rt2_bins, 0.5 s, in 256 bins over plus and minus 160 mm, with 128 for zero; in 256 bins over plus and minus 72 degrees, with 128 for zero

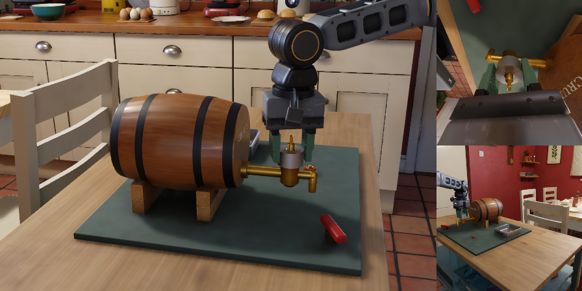R 547 250 118, 0 0 -100, 97 23 0, 43. Camera 531 1060 438, 16 -92 -36, -99 -17 -1

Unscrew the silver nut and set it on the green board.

0 128 128 128 128 128 93 105
